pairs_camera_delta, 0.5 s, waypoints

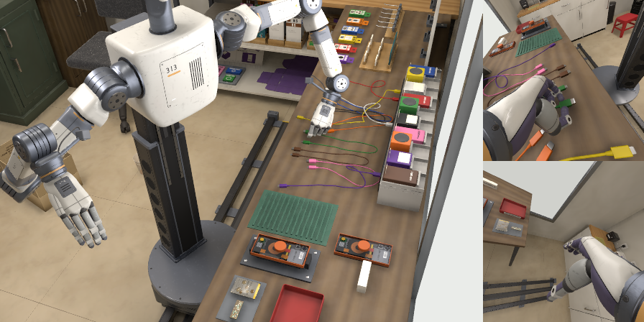R -359 146 1175, 6 75 66, 67 46 -58, 96, tips 15 -12 123, 21 106 124, 4 106 125, -13 107 122, -28 104 102. L 265 -105 1947, -26 65 71, 28 -65 70, 4, tips 18 -33 106, 18 -60 108, 6 -44 63, -10 -42 56, -22 -42 51. Base. Camera 1237, -6 -75 -66

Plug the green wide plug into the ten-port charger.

R: position x=-1 y=+0 z=-1 | L: position x=+7 y=-24 z=-34 rotation rx=-1.5 ry=-16.8 rz=-15.0 grip=-4 thumb thumb_x=+0 thumb_y=-3 thumb_z=-2 index index_x=+1 index_y=+4 index_z=-2 middle middle_x=+0 middle_y=+0 middle_z=+2 ring ring_x=+0 ring_y=+0 ring_z=+1 little little_x=+1 little_y=+0 little_z=+1 | base forward=+0 left=+0 turn_left=+0.0
